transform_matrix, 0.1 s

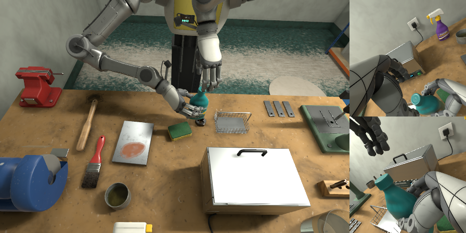R 520 -3 138, -15 87 -47, 98 17 0, 41, tips 14 22 133, 26 79 135, 7 80 135, -10 78 131. L 519 -5 276, 0 0 -100, -97 -25 0, 71, tips 12 -8 134, 25 -94 135, 6 -97 135, -11 -94 131. Camera 1007 -113 721, -58 2 -81, -1 100 3
right matrix: -0.080 0.985 -0.153 0.520 0.461 0.173 0.871 -0.003 0.884 -0.001 -0.467 0.138; gripper: 0.041; thumb: 0.014 0.022 0.133; index: 0.026 0.079 0.135; middle: 0.007 0.080 0.135; ring: -0.010 0.078 0.131
left matrix: 0.253 -0.967 -0.003 0.519 -0.967 -0.253 0.005 -0.005 -0.006 0.002 -1.000 0.276; gripper: 0.071; thumb: 0.012 -0.008 0.134; index: 0.025 -0.094 0.135; middle: 0.006 -0.097 0.135; ring: -0.011 -0.094 0.131

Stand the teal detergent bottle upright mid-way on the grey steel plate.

right matrix: -0.075 0.986 -0.146 0.523 0.460 0.164 0.872 -0.009 0.885 -0.002 -0.466 0.139; gripper: 0.026; thumb: 0.008 0.065 0.116; index: 0.023 0.053 0.127; middle: 0.006 0.065 0.131; ring: -0.010 0.071 0.130
left matrix: 0.270 -0.963 0.007 0.519 -0.963 -0.270 -0.010 -0.002 0.012 -0.004 -1.000 0.277; gripper: 0.070; index: 0.024 -0.094 0.135; middle: 0.006 -0.095 0.135
